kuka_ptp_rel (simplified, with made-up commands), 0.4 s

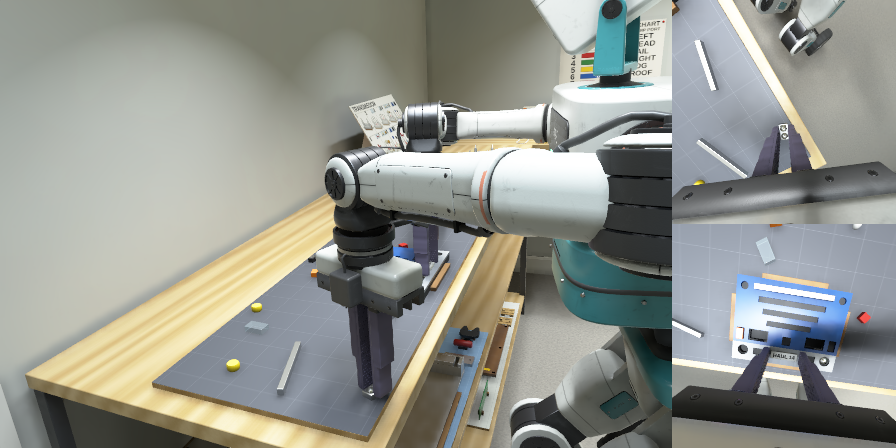R joints 89 15 -80 108 92 -99 -78, 359 -6 39, 0 1 -100, -15 -99 -1, 54. L joints 127 72 -126 116 -80 85 -81, 387 350 27, 0 0 -100, -85 52 0, 15. Torso joints 226. Base. Camera 258 874 408, 28 -91 -31, -96 -27 -8

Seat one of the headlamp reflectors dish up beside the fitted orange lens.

R: PTP_REL {A1 3.57, A2 -0.18, A3 1.17, A4 -2.93, A5 3.50, A6 -1.61, A7 1.91}
L: PTP_REL {A1 2.16, A2 -2.32, A3 2.78, A4 -0.29, A5 3.72, A6 3.23, A7 2.89}
L: GRIP(0.1)
